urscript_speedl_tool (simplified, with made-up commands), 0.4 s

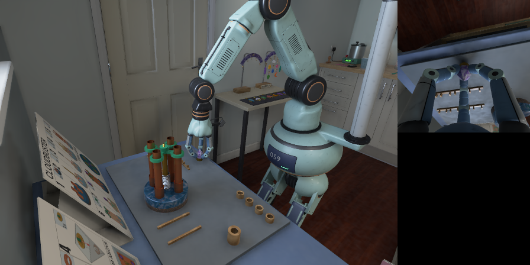R 9 471 806, -1 100 0, -13 0 -99, 17, tips 0 -16 147, 15 10 147, -14 8 146. Base. Camera 509, 1 43 90, 100 -1 0

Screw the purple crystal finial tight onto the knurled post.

speedl(in_tool([-0.008, 0.015, -0.051, -0.01, 0.03, -0.13]), a=5)
rq_move(251)
set_thumb([0.000, 0.000, 0.000])
set_index([0.000, 0.000, 0.000])
set_middle([0.000, 0.000, 0.000])
set_base([0.000, 0.000, 0.000])
